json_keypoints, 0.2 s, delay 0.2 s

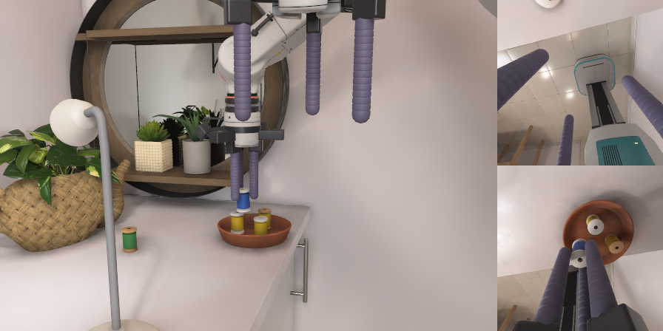R 672 -255 100, 0 0 -100, 57 -82 0, 27. L 508 83 282, 0 0 -100, 0 -100 0, 116. Camera 443 550 307, 26 -95 -18, -97 -26 -1
{"right": {"points": [671.6, -255.1, 220.3, 658.5, -236.1, 100.3, 685.3, -274.3, 100.3]}, "left": {"points": [508.0, 82.7, 401.5, 508.0, 14.7, 281.5, 507.8, 150.7, 281.5]}}

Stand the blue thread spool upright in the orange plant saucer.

{"right": {"points": [672.5, -254.3, 208.8, 662.2, -239.3, 88.7, 683.4, -269.5, 88.8]}, "left": {"points": [507.8, 83.0, 401.5, 507.8, 15.0, 281.5, 507.7, 151.0, 281.5]}}
